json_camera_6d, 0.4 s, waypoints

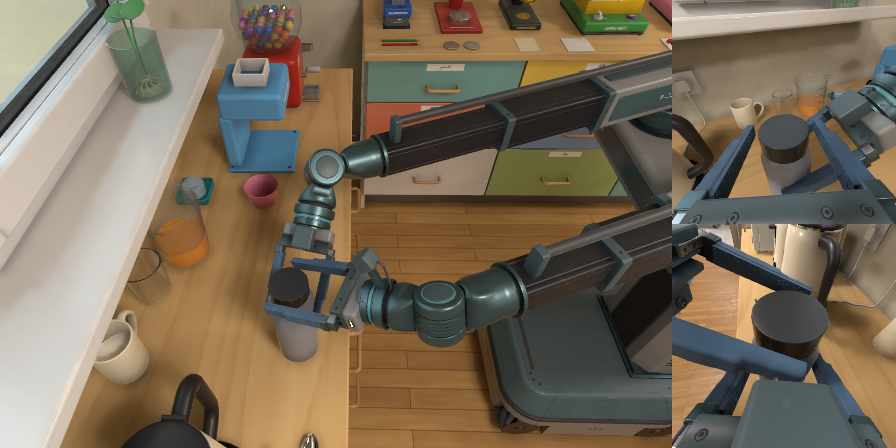R -71 140 741, -21 97 -11, -96 -19 20, 68. L -75 95 693, -88 -8 47, 39 -70 60, 79. Camera 1573, -2 -66 -75
{"right": {"position": [-0.071, 0.140, 0.741], "rotation": [-0.171, -0.148, -0.974, -0.962, -0.188, 0.198], "gripper": 0.068}, "left": {"position": [-0.075, 0.095, 0.693], "rotation": [-0.280, -0.709, -0.648, 0.389, -0.701, 0.598], "gripper": 0.079}}

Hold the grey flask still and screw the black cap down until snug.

{"right": {"position": [-0.071, 0.140, 0.740], "rotation": [-0.172, -0.148, -0.974, -0.962, -0.187, 0.198], "gripper": 0.059}, "left": {"position": [-0.075, 0.095, 0.693], "rotation": [-0.291, -0.685, -0.667, 0.273, -0.728, 0.629], "gripper": 0.026}}
